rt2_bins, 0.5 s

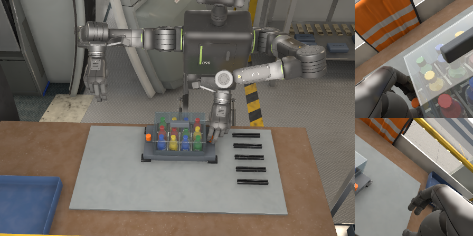R 400 -429 213, 5 1 -100, 100 0 5, 34, tips 14 22 124, 24 72 126, 6 72 126, -10 41 66, -22 39 59. L 469 -30 70, 5 -12 -99, -100 1 -5, 15, tips 15 -31 124, 24 -59 125, 7 -62 126, -10 -41 62, -21 -39 56. Base. Camera 1336 -132 1087, -69 -2 -73, -3 100 0

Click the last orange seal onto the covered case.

0 128 128 128 128 128 128 163 128 128 128 128 128 128 128 128 128 128 128 128 128 128 128 128 128 136 128 128 130 169 128 135 128 128 119 128 128 120 127 128 128 129 128 128 129 128 128 128
